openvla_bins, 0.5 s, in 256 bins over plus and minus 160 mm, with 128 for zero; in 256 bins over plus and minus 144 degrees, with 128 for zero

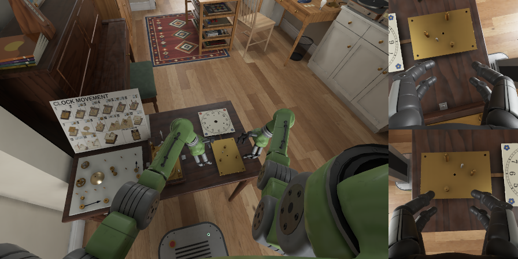R 262 102 883, -46 58 67, -20 -81 56, 69, tips 18 -43 147, 18 42 147, -18 42 147, -18 -42 146. L 58 126 838, 43 51 74, -1 82 -57, 70, tips 18 43 146, 18 -43 146, -18 -43 147, -18 43 147. Base. Camera 858, 0 -57 -82

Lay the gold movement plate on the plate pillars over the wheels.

125 133 137 128 126 130 141 128 128 128 128 128 128 128 128 128 128 128 128 163 134 157 128 126 119 142 128 128 128 128 128 128 128 128 128 128 128 128 128 128 128
